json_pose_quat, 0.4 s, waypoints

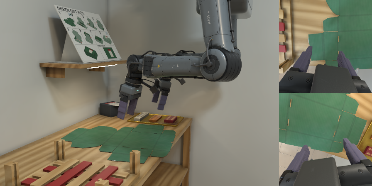R 304 -95 972, 24 -1 -97, 58 -80 15, 94. L 345 163 973, 24 -1 -97, -5 -100 0, 70. Base. Camera -161 1187 1241, 40 -90 -16, -92 -40 1
{"right": {"position": [0.304, -0.095, 0.972], "rotation": [0.045, 0.941, 0.315, 0.113], "gripper": 0.094}, "left": {"position": [0.345, 0.163, 0.973], "rotation": [0.002, 0.992, -0.024, 0.121], "gripper": 0.070}, "base": [0.000, 0.000, 0.000]}

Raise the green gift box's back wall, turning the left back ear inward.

{"right": {"position": [0.293, -0.150, 0.901], "rotation": [0.004, 0.977, 0.205, 0.055]}, "left": {"position": [0.391, 0.051, 0.902], "rotation": [0.027, 0.996, -0.025, 0.077]}}
